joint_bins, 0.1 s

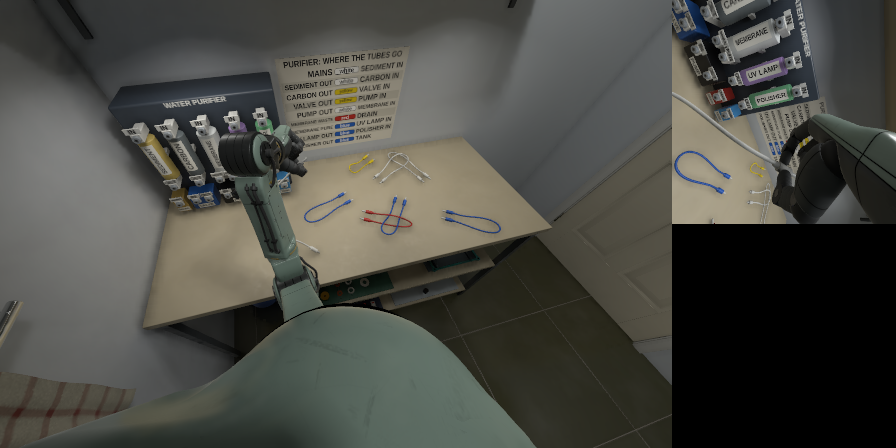R joints -33 35 130 -33 -110 -37, 601 184 320, 42 -47 -78, 84 52 14, 0, tips 21 42 128, 28 67 131, 8 54 75, -14 51 67. Torso joints 572. Base. Head 9 54. Camera 103 11 744, 59 9 -80, 15 -99 0

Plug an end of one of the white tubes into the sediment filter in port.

120 126 131 132 126 122 0 128 128 128 128 128 128 128 128 128 128 128 128 128 128 128 128 128 128
